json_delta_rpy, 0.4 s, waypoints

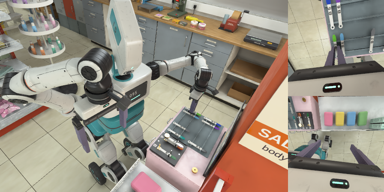R 336 -285 307, 0 0 -100, 0 -100 0, 128. L 345 306 21, 0 0 -100, 16 -99 0, 10. Base. Camera 645 -452 785, -51 54 -67, 69 72 6

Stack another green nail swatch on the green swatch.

{"left": {"position": {"x": 8.6, "y": -38.1, "z": 40.1}, "rotation": {"roll": 0.2, "pitch": -0.1, "yaw": 0.0}, "grip": 0.00}, "base": {"forward": 0.2, "left": 0.0, "turn_left": 0.0}}
